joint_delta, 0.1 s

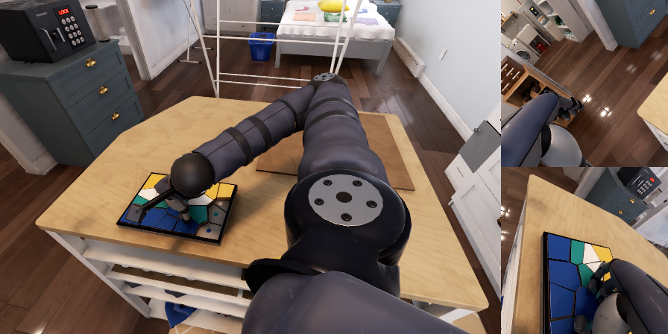R joints 79 76 -95 142 38 -80 89, 408 -277 19, 0 0 -100, 96 -27 0, 25, tips 17 20 107, 16 73 107, 6 45 63, -10 43 56, -22 42 51. L joints 94 11 -69 82 55 -97 63, 610 -9 232, 0 0 -100, -100 0 0, 96, tips 15 12 123, 21 -106 124, 4 -106 125, -13 -107 122, -28 -104 102. Torso joints 635. Base. Head -61 44. Camera 90 -72 496, 35 -63 -70, -88 -48 0

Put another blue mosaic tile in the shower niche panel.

R499500500500499500500500t500499500i500501500m500499501r500500500l500500500 L500500500499500500500500 B500500500 E500500
